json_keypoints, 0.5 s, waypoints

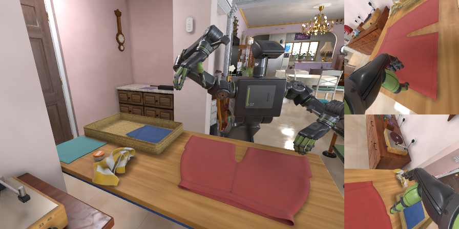R 451 -422 1191, 0 0 -100, 50 -87 0, 96, tips 15 -12 123, 21 106 124, 4 106 125, -13 107 122, -28 104 102. L 400 107 889, 0 0 -100, -27 96 0, 48, tips 15 -16 124, 21 -78 126, 4 -80 125, -12 -80 122, -27 -82 109. Base. Camera 1159 -437 1295, -95 -9 -31, -9 100 -1
{"right": {"points": [451.0, -422.5, 1311.1, 422.1, -371.9, 1191.3, 479.8, -472.6, 1191.0], "thumb": [15.0, -12.0, 123.1], "index": [21.1, 105.7, 124.2], "middle": [4.0, 106.3, 125.3], "ring": [-12.5, 106.7, 121.6], "little": [-28.1, 104.4, 102.2]}, "left": {"points": [400.4, 106.5, 1009.0, 390.6, 139.5, 889.2, 409.3, 74.1, 888.9], "thumb": [14.7, -16.0, 124.1], "index": [21.0, -78.4, 125.6], "middle": [4.1, -79.6, 125.3], "ring": [-12.4, -80.0, 121.6], "little": [-27.2, -82.3, 109.1]}, "base": [0.0, 0.0, 0.000]}

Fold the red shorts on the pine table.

{"right": {"points": [451.0, -422.4, 1311.1, 422.1, -372.0, 1191.2, 479.8, -472.6, 1191.1]}, "left": {"points": [364.8, 124.4, 970.9, 373.9, 158.3, 850.9, 354.1, 91.3, 850.8], "thumb": [14.7, -14.3, 124.1], "index": [21.0, -79.0, 125.7], "middle": [4.1, -79.8, 124.9], "ring": [-12.5, -79.6, 121.6], "little": [-27.1, -82.1, 109.1]}, "base": [0.1, 0.1, 0.000]}
